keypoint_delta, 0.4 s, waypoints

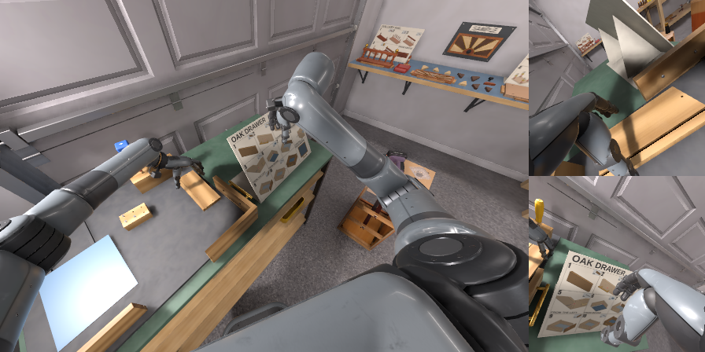R 49 331 479, 2 100 1, -33 0 94, 60, tips 17 9 124, 27 85 125, 6 85 124, -16 86 121. L -319 576 495, 7 100 -2, -70 3 -72, 96, tips 17 13 122, 29 -101 125, 6 -107 125, -18 -107 121. Base. Camera 635, 0 75 66, 100 0 0

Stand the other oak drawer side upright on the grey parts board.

R500500500501500496498500504t500500500i500500500m500500500r500500500 L496509495t500500500i501496498m500501500r500500500
